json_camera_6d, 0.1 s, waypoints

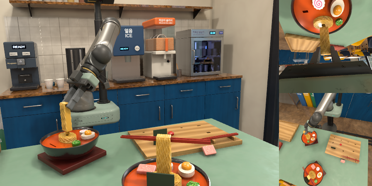R -241 39 753, -44 81 -38, 74 9 -66, 29. Base. Camera 1224, -3 -98 -19
{"arm": {"position": [-0.241, 0.039, 0.753], "rotation": [0.501, 0.578, 0.644, 0.744, 0.092, -0.662], "gripper": 0.029}, "base": [0.000, 0.000, 0.000]}

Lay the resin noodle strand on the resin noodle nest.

{"arm": {"position": [-0.242, 0.044, 0.756], "rotation": [0.492, 0.575, 0.654, 0.749, 0.104, -0.655], "gripper": 0.000}, "base": [0.000, 0.000, 0.000]}
